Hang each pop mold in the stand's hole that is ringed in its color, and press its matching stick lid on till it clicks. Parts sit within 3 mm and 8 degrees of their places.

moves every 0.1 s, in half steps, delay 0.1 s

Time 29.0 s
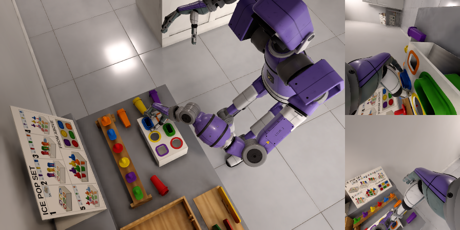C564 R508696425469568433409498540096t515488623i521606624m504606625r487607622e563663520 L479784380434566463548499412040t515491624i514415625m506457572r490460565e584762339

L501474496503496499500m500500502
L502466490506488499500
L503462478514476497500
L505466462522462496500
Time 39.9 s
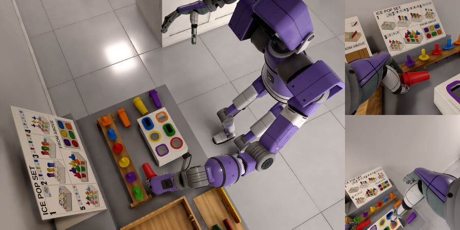C564 R508696425469568434409498540096t515488623i521606624m504606625r487607622e563663520 L484782317468593519592526528018t515478624i515432625m507457565r490459558e589765336

L469438534451550517500
L483446542453550516500
L497452549451548517500m500499499r500499499
L511456554451550517500
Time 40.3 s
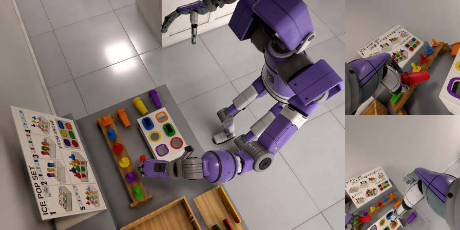C564 R508696425469568434409498540096t515488623i521606624m504606625r487607622e563663520 L479769325459591497589540480019t515478624i515432625m507455563r490458556e588761334

L525462559451550517500
L538468565450550516500
L551478567453550516500
L563482568453550516500
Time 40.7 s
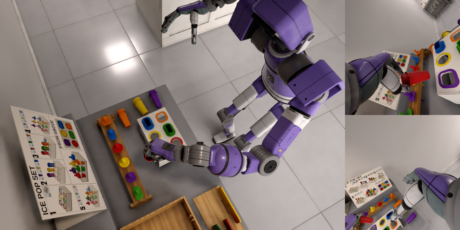C564 R508696425469568433409498540096t515488623i521606624m504606625r487607622e563663520 L486762338443580483568534435019t515478624i515432625m507455563r490457556e594762330

L575488567454550514500
L580492563454548514500
L579500555459542513500
L573504546466536510500
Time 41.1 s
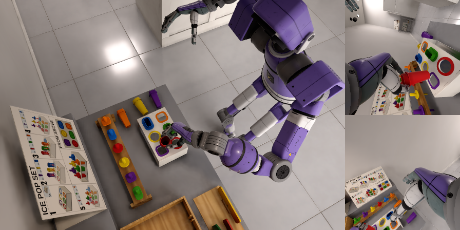C564 R508696425469568433409498540096t515488623i521606624m504606625r487607622e563663520 L503759352427566479537511408019t515478624i515432625m507455563r490457556e607763324

L557504534477526506500
L537502521486516503500
L518502510492508502500
L506502502
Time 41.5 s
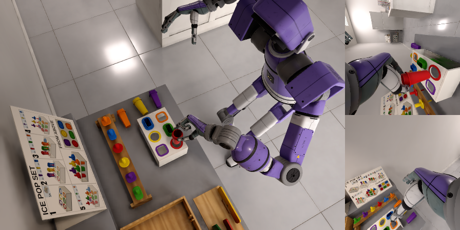C564 R508696425469568433409498540096t515488623i521606624m504606625r487607622e563663520 L511759357422560481523499403019t515478624i515432625m507455563r490457556e613763322

L500500500501502498500
L500500500
hold
L500502500
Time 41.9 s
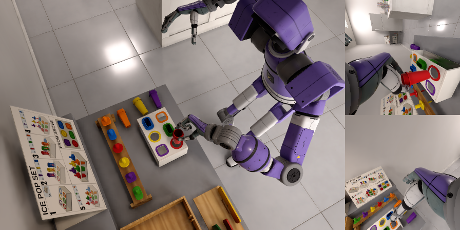C564 R508696425469568433409498540096t515488623i521606624m504606625r487607622e563663520 L512760357422560482522500403019t515478624i515432625m507455563r490457556e613763321

L500512500
L500526500
L500548500
L499566502
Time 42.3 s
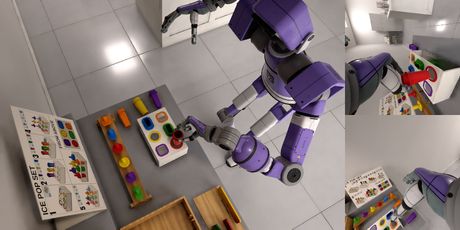C564 R508696425469568433409498540096t515488623i521606624m504606625r487607622e563663520 L512766357422561482522500403019t515478624i515432625m507455563r490457556e615765323

L499574502t501479494
L500572500
L502562501
L502542501
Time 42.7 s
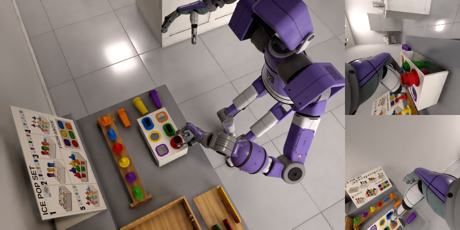C564 R508696425469568434409498540096t515488623i521606624m504606625r487607622e563663520 L511781358422560482522500403019t515477624i515432625m507455563r490457556e620770326

L500528500
L500516500
hold
L500502500498500499500
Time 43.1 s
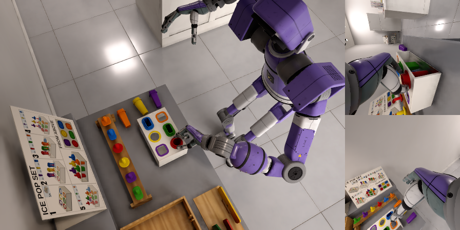C564 R508696425469568433409498540096t515488623i521606624m504606625r487607622e563663520 L512785358422560482522500403019t514477624i515432625m507455563r490457556e621771327

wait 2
Lt501490498i502510498
Lt500499500i500501500
Lt500501500i500499500
Lt500501500i500499500
Lt500502500i500498500
Lt500502500i500498500
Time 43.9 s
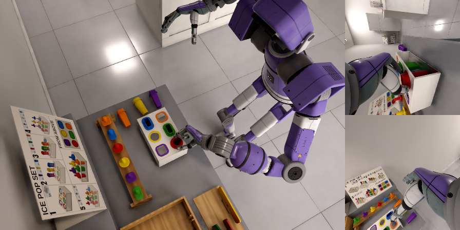C564 R508696425469568433409498540096t515488623i521606624m504606625r487607622e563663520 L512785358423561482522499403024t514480624i515428626m507455563r490457556e621771327

Lt501508500i500491500m500501504r500501504
Lt501505500i500492500m500502507r500502506
Lm500502507r500502507
Lm500500506r500501505
L500494500m500500505r500500504
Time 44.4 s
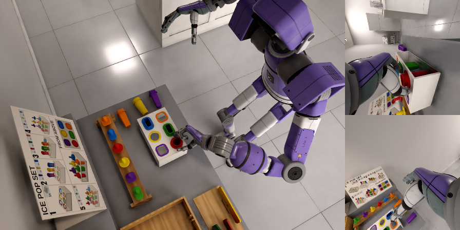C564 R508696425469568433409498540096t515488623i521606624m504606625r487607622e563663520 L511785358423561482522499403032t514485624i515420626m507457570r490460563e621771327

L500484500r500500502
L502468494
L504450483501500498500
L507434469502500494500
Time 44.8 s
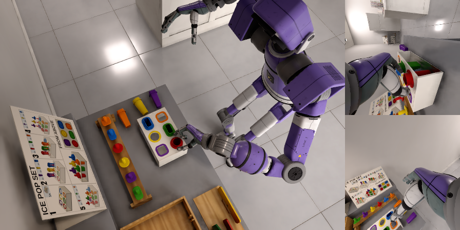C564 R508696425469568433409498540096t515488623i521606624m504606625r487607622e563663520 L512780357423561482522499403032t515486624i515420626m507457574r490460566e620768324

L512424448502500490500
L516422428504500488500
L520424414505500486500
L522432408505500486500
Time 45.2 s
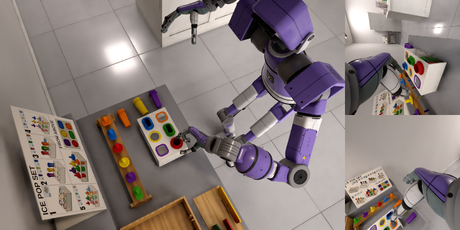C564 R508696425469568433409498540096t515488623i521606624m504606625r487607622e563663520 L515764344427567483523499403032t515486624i515420626m507457574r490460566e619757317

L521438403503500485500
L521448403503500485500
L522464408505498486500
L519478423504498488500
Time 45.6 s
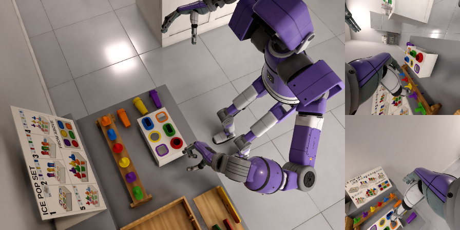C564 R508696425469568433409498540096t515488623i521606624m504606625r487607622e563663520 L520751323435575485522500403032t515486624i515420626m507457574r490460566e617747312

L513488443502500490500
L506496467500500493500
hold
hold
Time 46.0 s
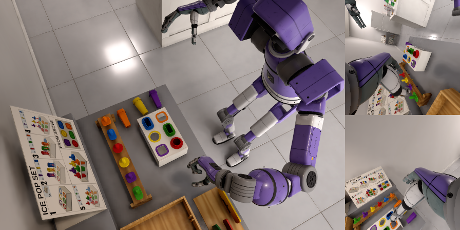C564 R508696425469568433409498540096t515488623i521606624m504606625r487607622e563663520 L523749312440579487522500403032t515486624i515420626m507457574r490460566e615743311

hold
hold
Rm500499500
Ri498500500m500485500r500492501
Ri496500500m500453485r500462496
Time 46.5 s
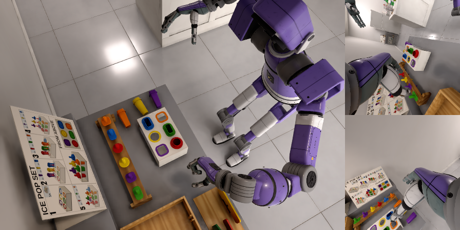C564 R508696425469568433409498540096t515488623i521606624m504605625r487606622e563663520 L523749312440579486523500403032t515486624i515420626m507457574r490460566e615743311

Ri495500500m501446465r502438470
Rm502461454r503449450
Ri498500500m502484466r503476456
Rr501496476
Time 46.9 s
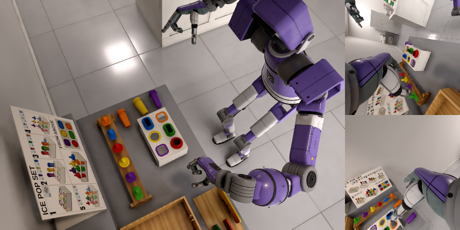C564 R508696425469568433409498540072t515488623i516604624m505546584r490541582e563663520 L523749312440579486523500403032t515486624i515420626m507457574r490460566e615743311

hold
Rr500501496
hold
R501502498496500495500
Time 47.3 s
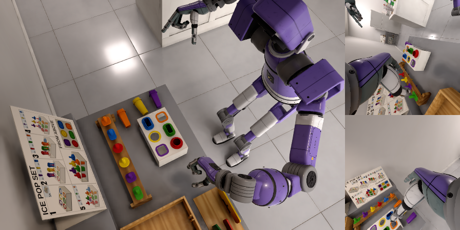C564 R508696425469568433409498540072t515488623i515606624m506543575r490540567e563663520 L523749312440579486523500403032t515486624i515420626m507457574r490460566e615743311

R505506496490500490500
R509508494484498484500
R513510492478498475500e493518514
R517508490471498468500e493522517
